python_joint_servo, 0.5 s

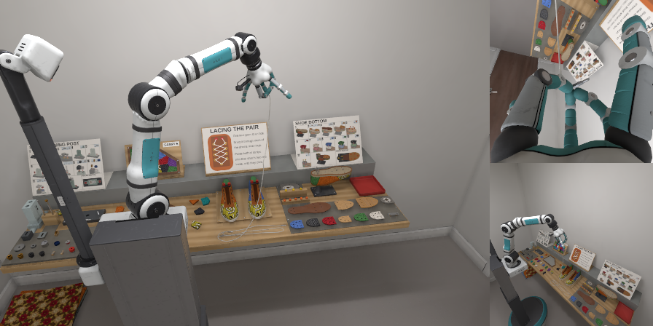R joints 54 7 74 3 69 -27, 421 -483 753, 32 -38 -87, 81 -37 46, 0, tips 0 -10 134, 101 -33 138, 7 8 133, -3 2 135, -101 -33 139. Torso joints 909. Base. Camera -833 -279 1203, 85 -6 -53, -10 -99 -5
arm.servo_j([0.948, 0.130, 1.285, 0.047, 1.208, -0.469])
arm.gripper.move(0.000)
arm.move_thumb(0.000, -0.010, 0.134)
arm.move_index(0.101, -0.033, 0.138)
arm.move_middle(0.007, 0.008, 0.133)
arm.move_ring(-0.003, 0.002, 0.135)
arm.move_little(-0.101, -0.033, 0.139)
torso.move(0.909)
base.move(0.000, 0.000, 0.000)

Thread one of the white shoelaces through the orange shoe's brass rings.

arm.servo_j([0.946, 0.108, 1.296, 0.060, 1.208, -0.465])
arm.move_thumb(0.000, -0.006, 0.131)
arm.move_index(0.101, -0.033, 0.139)
arm.move_middle(0.004, 0.006, 0.131)
arm.move_ring(-0.001, 0.001, 0.133)
